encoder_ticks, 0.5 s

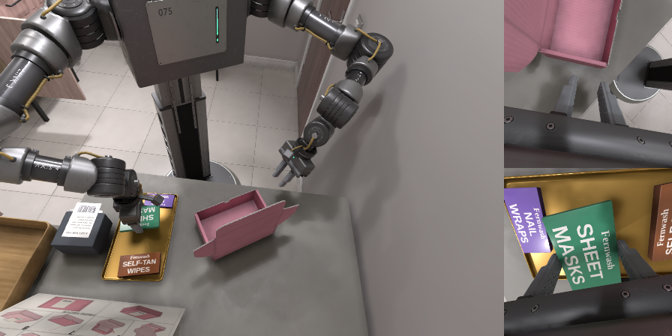R joints 76 48 -114 118 -63 -23 86, 376 -315 63, 0 0 -100, 94 -33 0, 78. L joints 80 34 -94 101 -60 1 63, 503 123 174, -2 -42 -91, -100 5 0, 30. Torso joints 864. Base. Camera 832 -240 874, -47 35 -81, 49 87 9
2914,2592,753,3387,1329,1782,3021,78,2954,2433,983,3203,1365,2061,2762,30,864,0,0,2048

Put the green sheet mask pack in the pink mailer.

2978,2552,787,3390,1316,1866,3023,76,2952,2434,982,3199,1366,2063,2757,30,865,0,0,2048
